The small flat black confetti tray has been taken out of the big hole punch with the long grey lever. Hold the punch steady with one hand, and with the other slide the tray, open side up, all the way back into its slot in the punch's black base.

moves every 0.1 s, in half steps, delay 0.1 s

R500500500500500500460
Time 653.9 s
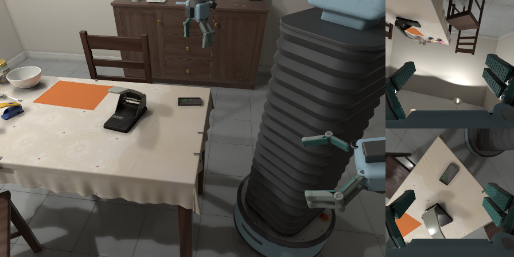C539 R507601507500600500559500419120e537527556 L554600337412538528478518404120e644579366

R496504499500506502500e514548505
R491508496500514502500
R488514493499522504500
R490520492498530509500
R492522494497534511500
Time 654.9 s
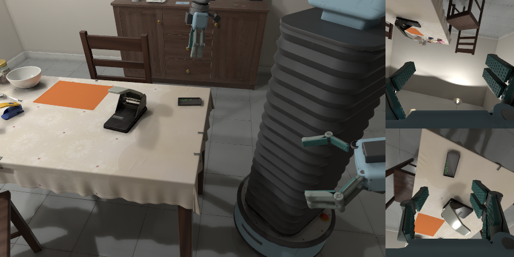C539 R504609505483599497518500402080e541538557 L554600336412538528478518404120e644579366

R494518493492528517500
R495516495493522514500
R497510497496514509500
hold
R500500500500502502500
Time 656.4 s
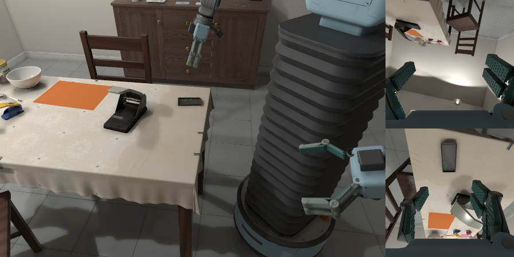C539 R503621504472596496500496400080e545552558 L554608337412538528478518404120e644586366

R500550500e506560499 L500550500e498546500
R500546500e502548500 L500546500e500544500
R500542500e498542500 L500542500e500544500
R500544500e498542500 L502544500e502546500
R500542500e498540500 L500542500e502546500
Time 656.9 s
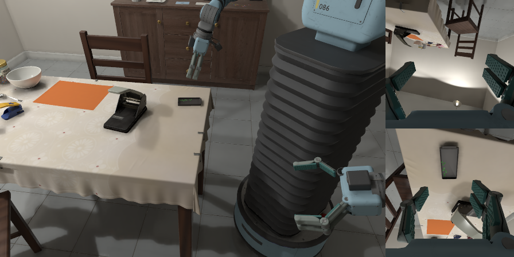C539 R502632504472596497500496400080e546564558 L554620337412538528478518404120e644595367

R502546500e500546500 L500546500e500546500
R500542500e498542500 L500542500e500544500
R500540500e498540500 L500540500e502542500
R500540500e498540500 L500540500e500542500
R500544500e500544500 L500542500e500542500
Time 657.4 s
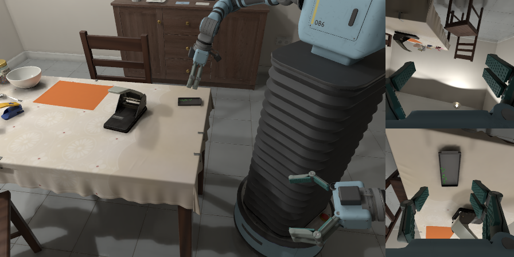C539 R502644504472596497500496400080e546577558 L554632337412538528478518404120e644609367

R500540500e496534501 L500538500e502544500
R500528500e488510501 L500528500e503540497
R500512500 L502514500
hold
hold
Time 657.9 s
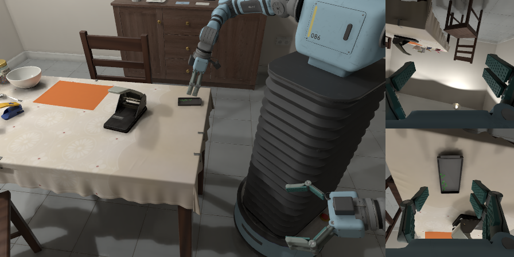C539 R502650503472596497500497400080e544581558 L554638336412538528478518404120e645616366

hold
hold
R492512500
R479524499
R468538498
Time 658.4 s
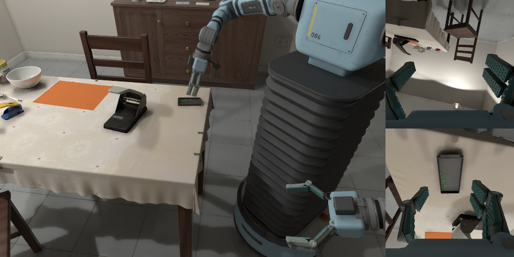C539 R501652503473596496500496400080e546588557 L555638336412538528478518404120e644616366

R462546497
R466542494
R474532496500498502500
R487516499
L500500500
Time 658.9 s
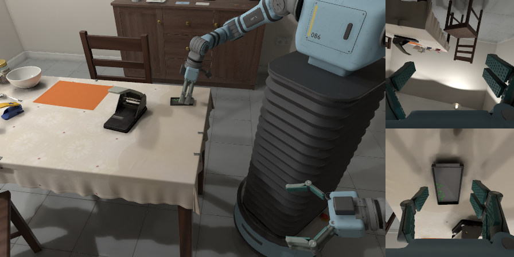C539 R493661503473596496501496400080e550604549 L554638336412538528478518404120e645616366

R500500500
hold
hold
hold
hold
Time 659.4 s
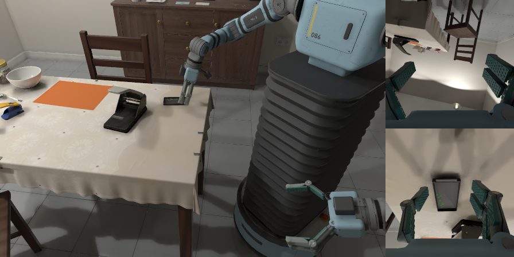C539 R493661503472596496501496400080e550604549 L554638336412538528478518404120e644616366

hold
R484496502500500502500
R466490505499500504500
R444492506500500506500
R432496507498500509500
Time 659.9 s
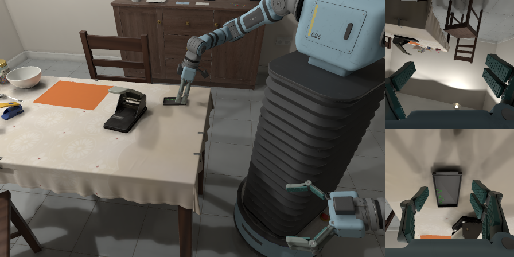C539 R487660503470595496501496400080e548604547 L554638337412538528478518404120e644616366

R437504504498502509500
R453508504500502508500
R474506503
hold
R500500500
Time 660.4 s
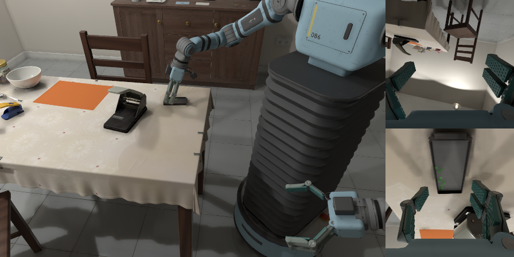C539 R477661504466594496501496400080e545607541 L554638336412538528478518404120e644616366

hold
R500502500
R500508500
R500514500
R498516499
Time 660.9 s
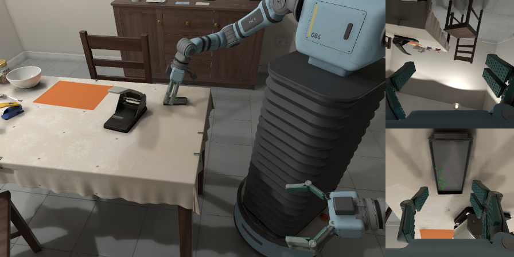C539 R477662504466594496501496400080e546608541 L554638336412538528478518404120e644616366

R498516499
R498512500
hold
R500502500
R502500500498498500471
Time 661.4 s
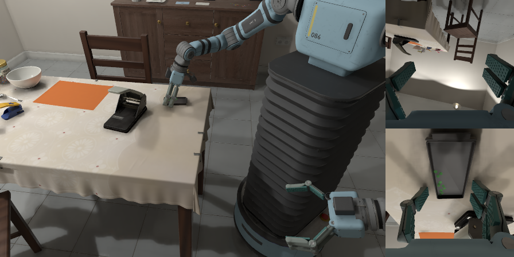C539 R476665504466594496501496400080e546610539 L554638336412538528478518404120e644616366

hold
R500500500500500500500
hold
R497506505502500500494
hold
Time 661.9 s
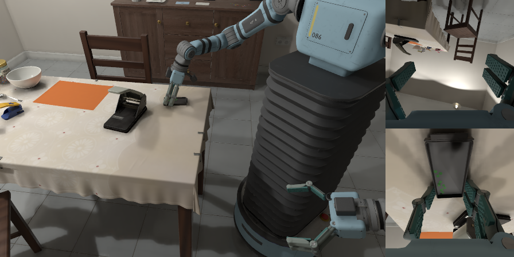C539 R477664504466594494502494400054e546609540 L555638336412538528478518404120e644616366

hold
R499498502
R499488502
R499470502
R500458502
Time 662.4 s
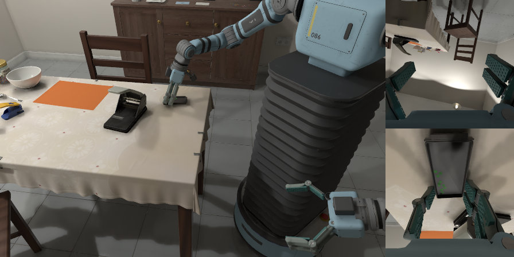C539 R476663504466594495502495400054e546609540 L554638337412538528478518404120e644616366

R502468500
hold
hold
hold
hold
